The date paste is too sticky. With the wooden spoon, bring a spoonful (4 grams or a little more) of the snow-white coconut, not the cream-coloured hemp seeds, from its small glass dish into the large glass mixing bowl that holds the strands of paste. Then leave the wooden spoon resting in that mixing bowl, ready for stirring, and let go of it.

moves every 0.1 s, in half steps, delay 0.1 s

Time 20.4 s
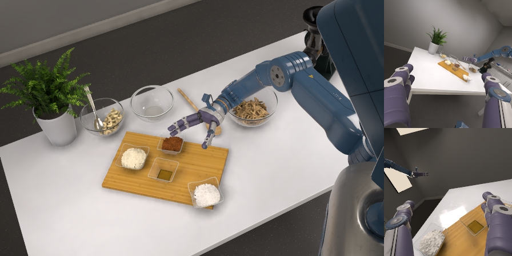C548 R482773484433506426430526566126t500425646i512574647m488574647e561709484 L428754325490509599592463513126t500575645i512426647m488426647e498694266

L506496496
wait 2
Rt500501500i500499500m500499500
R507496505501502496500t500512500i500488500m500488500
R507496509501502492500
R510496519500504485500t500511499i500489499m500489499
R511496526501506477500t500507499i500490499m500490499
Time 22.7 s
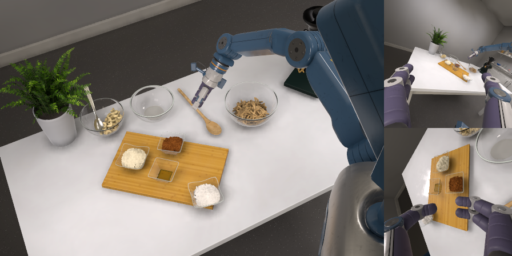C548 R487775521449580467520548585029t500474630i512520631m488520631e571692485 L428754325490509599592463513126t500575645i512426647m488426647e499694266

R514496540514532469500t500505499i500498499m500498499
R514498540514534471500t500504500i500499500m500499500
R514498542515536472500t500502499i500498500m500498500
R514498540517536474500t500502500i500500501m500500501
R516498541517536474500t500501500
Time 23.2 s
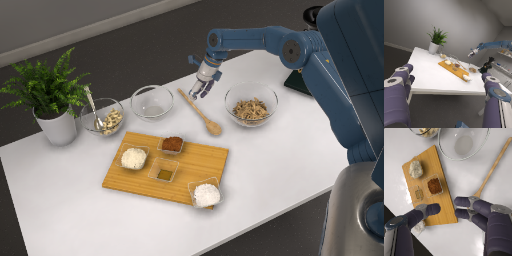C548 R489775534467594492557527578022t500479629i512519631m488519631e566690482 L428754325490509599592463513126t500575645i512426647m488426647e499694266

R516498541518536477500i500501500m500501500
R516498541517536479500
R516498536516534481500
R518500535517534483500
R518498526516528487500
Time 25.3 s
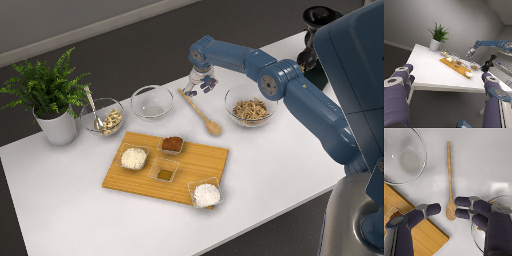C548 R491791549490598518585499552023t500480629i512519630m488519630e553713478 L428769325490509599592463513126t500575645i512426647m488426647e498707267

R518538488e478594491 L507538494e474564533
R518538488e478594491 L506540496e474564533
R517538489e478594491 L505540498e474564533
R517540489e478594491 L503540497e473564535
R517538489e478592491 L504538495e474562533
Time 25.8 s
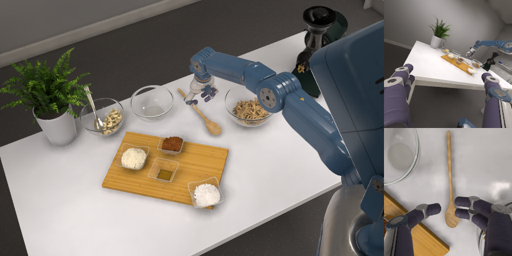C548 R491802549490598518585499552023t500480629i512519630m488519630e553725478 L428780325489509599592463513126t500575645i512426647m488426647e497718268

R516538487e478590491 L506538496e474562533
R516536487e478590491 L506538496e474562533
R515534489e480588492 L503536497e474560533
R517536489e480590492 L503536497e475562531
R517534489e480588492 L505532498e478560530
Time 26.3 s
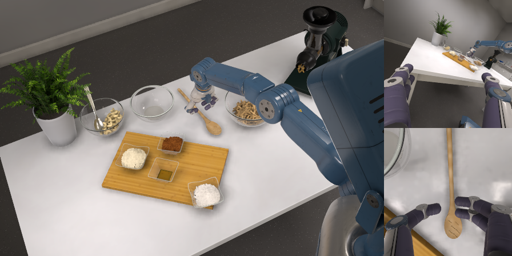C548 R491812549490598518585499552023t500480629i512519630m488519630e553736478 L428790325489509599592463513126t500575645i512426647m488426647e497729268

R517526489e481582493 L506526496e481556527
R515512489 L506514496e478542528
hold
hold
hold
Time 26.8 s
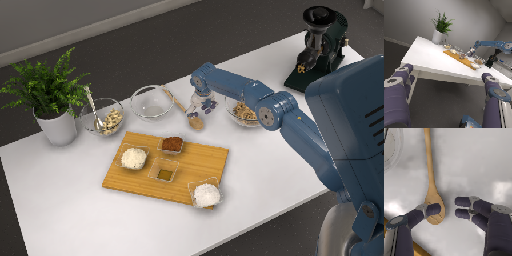C548 R491816549490598518585499552023t500480629i512519630m488519630e553741478 L428794325490509599592463513126t500575645i512426647m488426647e498734267

hold
hold
R512498492506502502500t500496500i500504500m500504500
R505500493509502506500
R489500496513500510500t500497500i500503500m500503500
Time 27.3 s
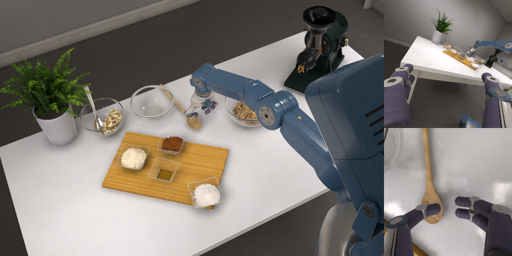C548 R490817549488597521586499552028t500477630i512522630m488522630e553739478 L428794325489509599592463513126t500575645i512426647m488426647e498734267

R476504501518500514500
R471508504522500515500
R473512504521500513500
R482510502515500510500
R493508497
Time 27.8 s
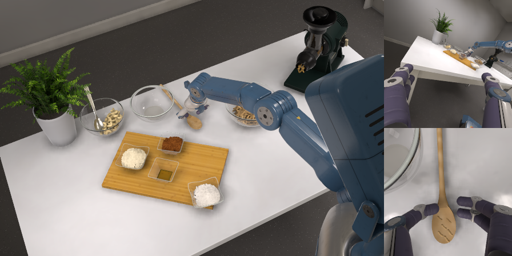C548 R480819552478591535585500552029t500476629i512523630m488523630e551739476 L428794325489509599592463513126t500575645i512426647m488426647e498734267

R504502495
hold
hold
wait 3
R516494491
R518494492
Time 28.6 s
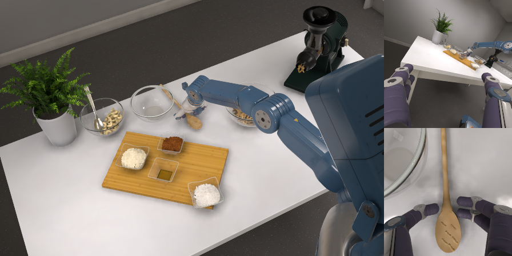C548 R479820552477591536585500553029t500476629i512523630m488523630e550741476 L428794325489509599592463513126t500575645i512426647m488426647e498734267

hold
hold
hold
R513498494
R513500494501502498500
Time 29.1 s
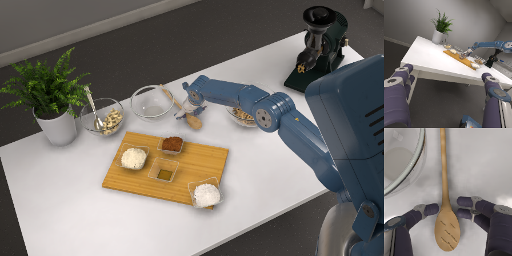C548 R479820553477591536585500553029t500476629i512523630m488523630e550740476 L428794325489509599592463513126t500575645i512426647m488426647e498734267

R511504494
R511506494501502498500
R511508494
R513506490499500497500
R515506489500500500500
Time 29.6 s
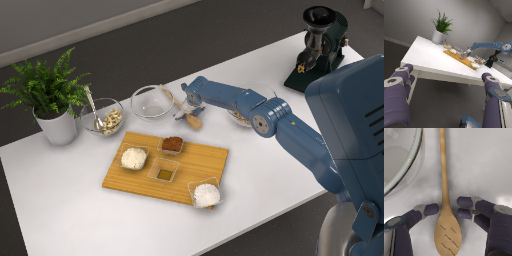C548 R478822554480591535585499552029t500476629i512523630m488523630e548747475 L428794325489509599592463513126t500575645i512426647m488426647e498734267

R517508485
R520494488 L505496498
Rm500501502
hold
hold
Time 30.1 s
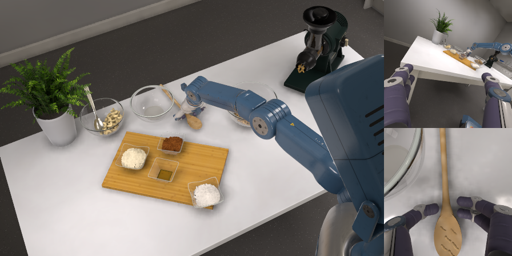C548 R479822554479591535585499552030t500476629i512523630m488523630e548747475 L428794325489509599592463513126t500575645i512426647m488426647e498734267

hold
hold
R518494488
R519492484502500501500
R522494476
R526494472498498499500
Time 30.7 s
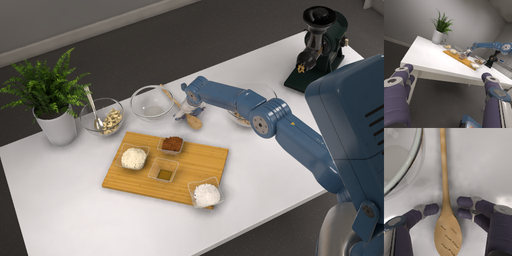C548 R479822553479591536585499553030t500476629i512523630m488523631e550742475 L428794325489509599592463513126t500575645i512426647m488426647e498734267

R533496470491498494500
R538498470484496492500
R543500467483496489500
R547498463484496487500
R548498461485496488500
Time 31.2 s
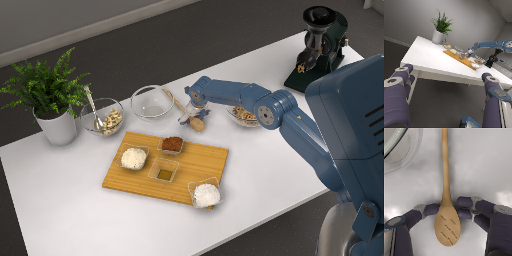C548 R485822545483595525583500556030t500476629i512523630m488523631e553736477 L428794325489509599592463513126t500575645i512426647m488426647e498734267

R547498463487496490500
R548498465488498491500
R545496466492498493500
R537496472496498494500
R527496481
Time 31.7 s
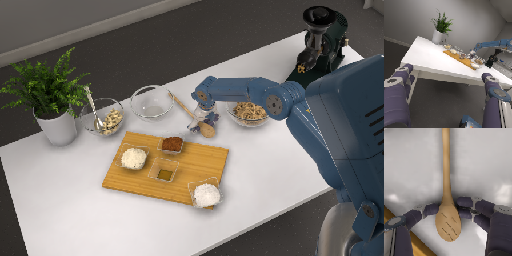C548 R495823535489598514581500559030t500476629i512523631m488523631e560728478 L428794325489509599592463513126t500575645i512426647m488426647e498734267

R512496496
R502498512
R490498524
R485498528
R487496523500500500500
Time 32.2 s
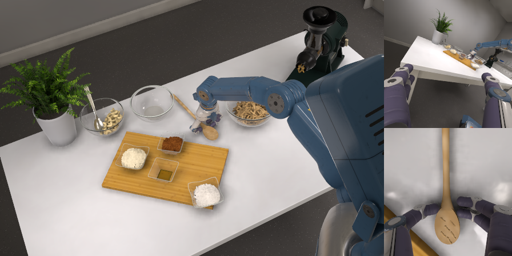C548 R493823539490599514581500559030t500476629i512523630m488523631e556733478 L428794325489509599592463513126t500575645i512426647m488426647e498734267

R494496515
hold
R510496495
hold
hold
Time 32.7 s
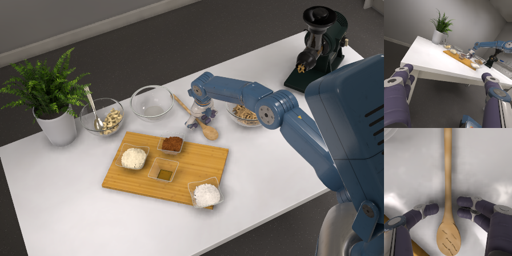C548 R490823542490599514580500560030t500476629i512523630m488523631e553739477 L428794325489509599592463513126t500575645i512426647m488426647e498734267

R512496496500502500500t500505500i500495500m500495500
R512498498498506499500
R511498500499508497500i500495500m500495500
R512500496499506497500t500503500i500495500m500494500
R513498490i500495500m500495500
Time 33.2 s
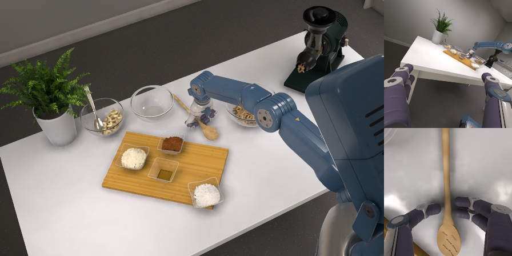C548 R490823544492599513582500557021t500480629i512518630m488518631e551745477 L428794325489509599592463513126t500575645i512426647m488426647e498734267

Rt500503500i500495500m500495500
Rt500503500i500495500m500495500
Rt500504500i500495500m500495500
Rt500504500i500495500m500495500
R518496488t500501500i500495500m500498500
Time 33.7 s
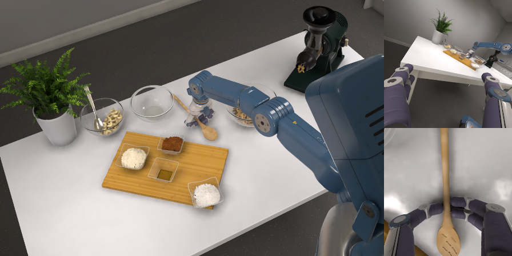C548 R489823544492599512582500557009t500484630i512511631m488511631e550746477 L428794325489509599592463513126t500575645i512426647m488426647e498734267

Rt500500499i500500499
Rt500505496i500496497m500496497
Rt500511493i500493495m500492495
Rt500514491i500490494m500489493
Rt500512493
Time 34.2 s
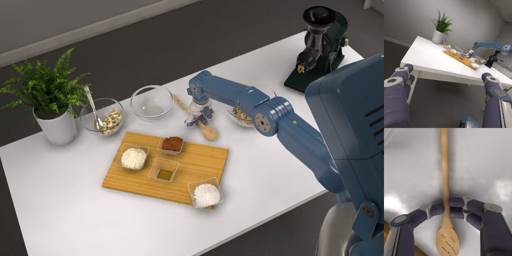C548 R489823544492599512582500557006t500487628i512509629m488510630e550746477 L428794325489509599592463513126t500575645i512426647m488426647e498734267

Rt500512493i500489495m500489494
hold
hold
R518492488502502501500
R518486488
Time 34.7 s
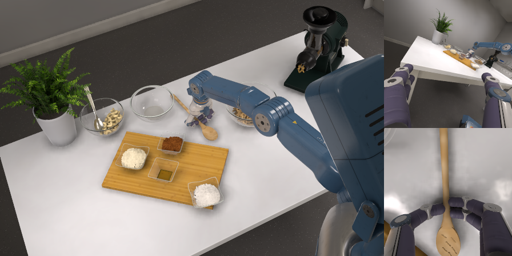C548 R489823544492599513583500556005t500487628i512509630m488509630e551745477 L428794325489509599592463513126t500575645i512426647m488426647e498734267

R517474489
R514460491504500501500
R509436488509498506500
R507418483512494509500
R497408469514484514500
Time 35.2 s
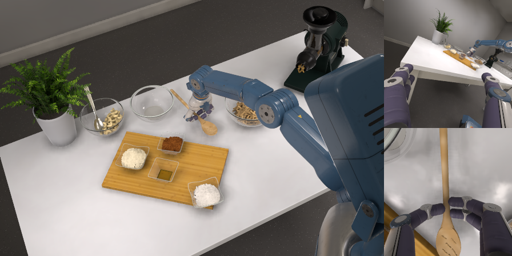C548 R488812543488598517581500558005t500487629i512509630m488509630e555732476 L428794325489509599592463513126t500575645i512426647m488426647e498734267

R489412453515472517500
R479428438513464516500
R475446428511458515500
R473462421508454514500
R476470418504454512500
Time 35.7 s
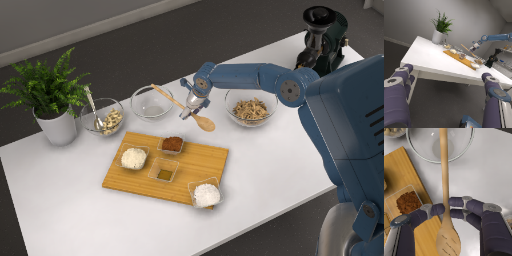C548 R480795527468592520557502582005t500487629i512509630m488509630e567711472 L428794325489509599592463513126t500575645i512426647m488426647e498734267

R480476415501456513500
R484478410501456513500
R485480406501454513500
R488482405499454514500
R492486406497456514500
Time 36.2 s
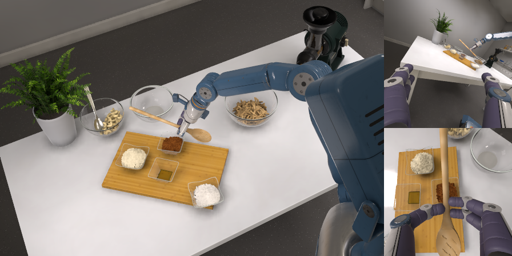C548 R473789504452587506520505598005t500487629i512509630m488509630e572703468 L428794325489509599592463513126t500575645i512426647m488426647e498734267

R494486405497456514500
R498486407497456514500
R501486406495454513500
R504488407493454512500
R505490410491456512500t500512494i500489493m500488493
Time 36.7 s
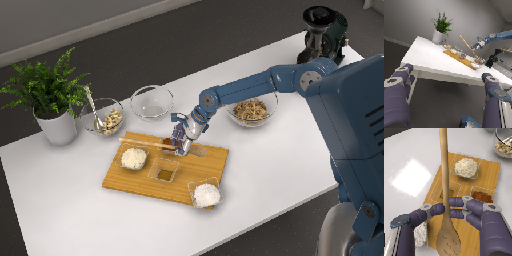C548 R470786479444581483480507598005t500487629i512509630m488509630e574699464 L428794325489509599592463513126t500575645i512426647m488426647e498734267

R507490410490456513500
R510490409490454513500
R512492410490454513500
R514494411489454513500
R517496414487454512500
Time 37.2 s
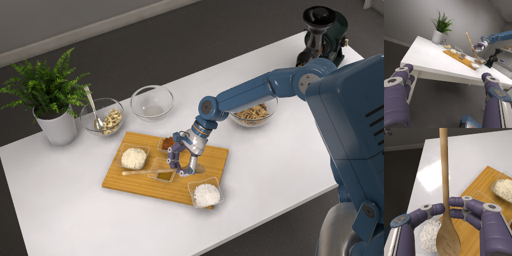C548 R472785455448573456443508582005t500487629i512509630m488509630e571696460 L428794325489509599592463513126t500575645i512426647m488426647e498734267

R518498415486452509500
R520502417486454509500
R519506424486456509500
R519510436486460508500
R516510453488468504500
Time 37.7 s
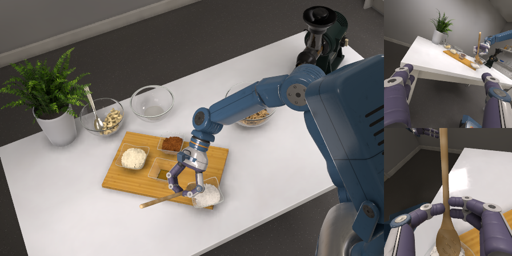C548 R476786434467563430414510550005t500487629i512509630m488509630e562698454 L428794325489509599592463513126t500575645i512426647m488426647e498734267

R512510470490478503500
R509506482495488502500
R506502491497494501500
hold
hold
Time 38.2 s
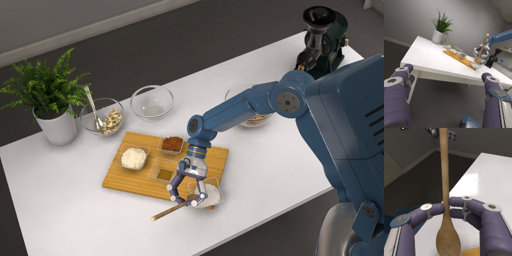C548 R477787430472560425410511542005t500487629i512509630m488509630e557700453 L428794325489509599592463513126t500575645i512426647m488426647e498734267

hold
R506504502
R506510502498500499500
R507520505498498499500
R508528507496496499500
R509532510
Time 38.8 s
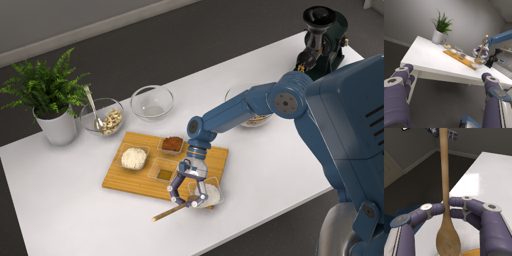C548 R478792431474559424409512540005t500487629i512509630m488509630e555703454 L428794325489509599592463513126t500575645i512426647m488426647e498734267

R508530512
R510526513
R510524513
R512520513
R513516516
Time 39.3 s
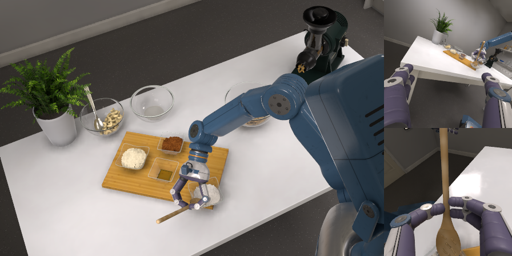C548 R479798434474559423409513540005t500487629i512509630m488509630e554707458 L428794325489509599592463513126t500575645i512426647m488426647e498734267

R513512516503500499500
R513510516505500498500
R512510513510500495500
R512512513514500492500
R510510513514500492500
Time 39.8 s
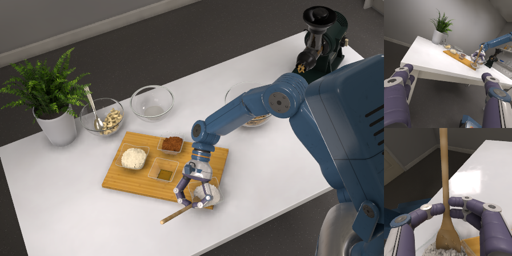C548 R482802438476563426409513540005t500487629i512509630m488509630e555708460 L428794325489509599592463513126t500575645i512426647m488426647e498734267

R510508513514500492500
R512508513511500494500
R512506513511502494500
R510504513511502494500
R508502512514500492500
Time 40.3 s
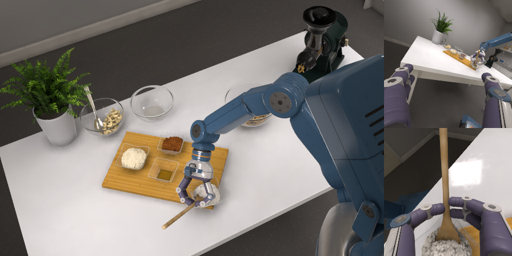C548 R484805441480572433410514542005t500487629i512508630m488509630e555706459 L428794325489509599592463513126t500575645i512426647m488426647e498734267

R507502505516500491500
R504502500519500490500
R502500494520500488500
R500496494520500488500
R500496494520500488500
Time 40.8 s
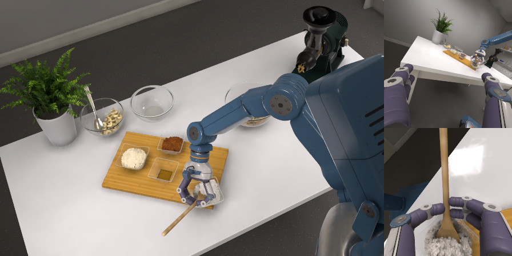C548 R484806442487582445412516544005t500487629i512508630m488509630e553703452 L428794325489509599592463513126t500575645i512426647m488426647e498734267

R500498494520500488500
R498500493522500487500
R498498493521500489500
R498492493517500489500
R500486494514502492500
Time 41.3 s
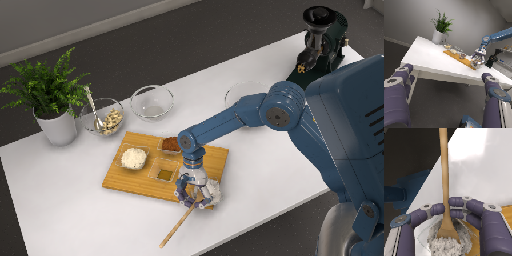C548 R483806441497592460414518547005t500487629i512508630m488509630e549700441 L428794325489509599592463513126t500575645i512426647m488426647e498734267

R500482494511500494500i500488492
R501480492509500495500
R500482494505500498500
R501484496503500499500
R503488497
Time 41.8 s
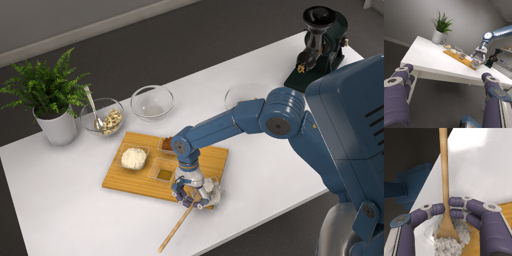C548 R483802439502595468415518549005t500487629i512508630m488509630e548698435 L428794325489509599592463513126t500575645i512426647m488426647e498734267

R503490497
hold
hold
Rt500511495
hold
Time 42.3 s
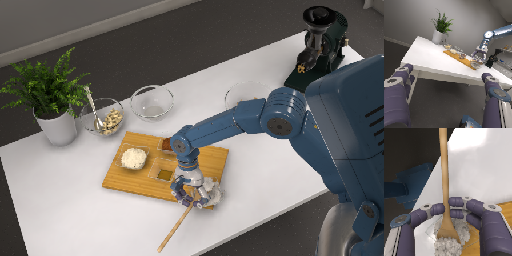C548 R483801439502595468415518549005t500487629i512508630m488509630e549698435 L428794325489509599592463513126t500575645i512426647m488426647e498734267

hold
R504498501
R507496503502498501500
R510492506502494501500
R515490512500492500500
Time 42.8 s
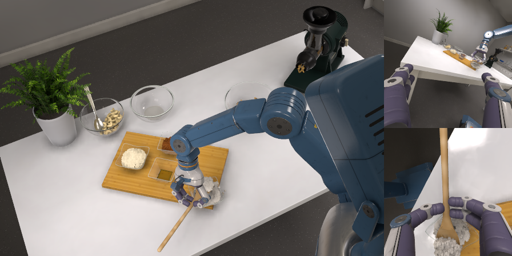C548 R483801440502595468414518548005t500486630i512508630m488509630e549698435 L428794325489509599592463513126t500575645i512426647m488426647e498734267

R519490518500490500500
R525488523500486500500t500512493i500489492
R531486530500482500500
R537486536500478500500
R544486545500474500500
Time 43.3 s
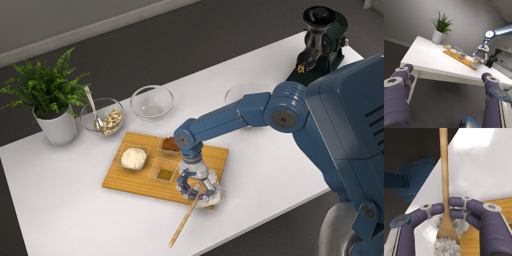C548 R488799445506595469409518537005t500486630i512508630m488509630e554696441 L428794325489509599592463513126t500575645i512426647m488426647e498734267

R550484554500470500500
R554484564500466500500
R560484571500464500500
R562486576499464497500
R564486579499462497500
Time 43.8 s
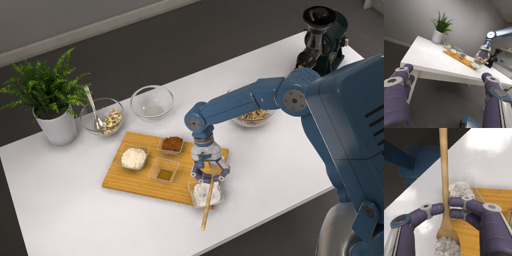C548 R502795461514594470402517509005t500486630i512508630m488509630e564697455 L428794325489509599592463513126t500575645i512426647m488426647e498734267

R566486584501460498500
R569486587501460498500
R570488590501462498500
R569488592501462498500
R570490594499460497500
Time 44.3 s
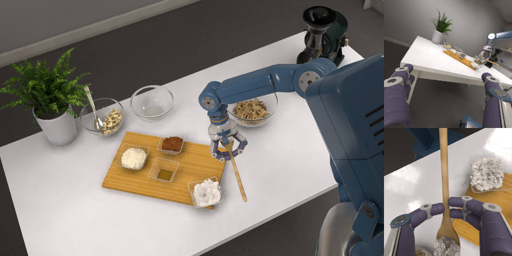C548 R518793482523594475405517475005t500486630i512508630m488509630e578702470 L428794325489509599592463513126t500575645i512426647m488426647e498734267

R572490595499460497500
R574492596499460497500
R575492598500460496500
R573492598500462496500
R571492599500462496500
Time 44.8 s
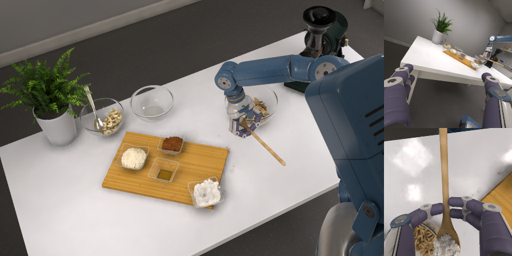C548 R537791509532593484421517440005t500486630i512508630m488509630e590711480 L428794325489509599592463513126t500575645i512426647m488426647e498734267

R568494595499464497500
R566494588501466498500
R556494576501470496500
R548494564501476496500
R539496550501480496500
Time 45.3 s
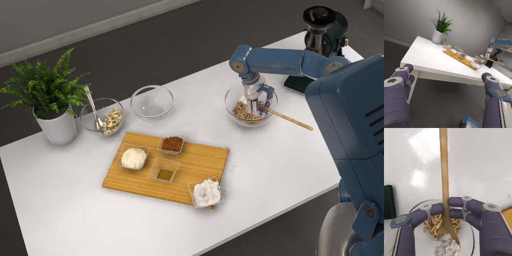C548 R550791530537593492440517422005t500486630i512508630m488509630e596718485 L428794325489509599592463513126t500575645i512426647m488426647e498734267

R534496539501484498500
R527496525501490498500
R520496514501494498500
hold
hold
